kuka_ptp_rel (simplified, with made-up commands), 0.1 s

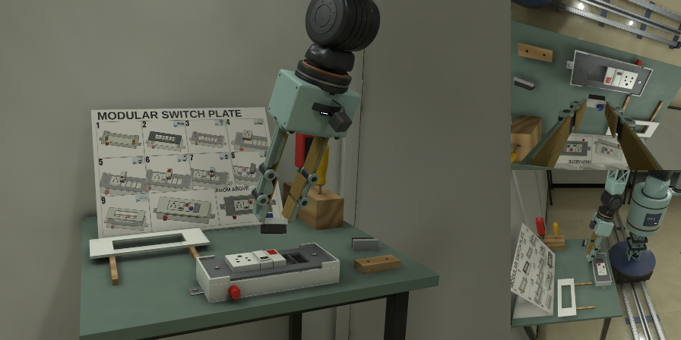R joints 46 41 128 25 -10 14, 504 -527 110, 18 -29 -94, 98 11 16, 49. Torso joints 152. Camera 812 219 344, -33 -92 -20, -94 33 1

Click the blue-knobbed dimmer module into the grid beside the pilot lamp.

PTP_REL {A1 -0.09, A2 -0.09, A3 1.23, A4 -3.67, A5 -2.21, A6 -0.35}
GRIP(37.9)
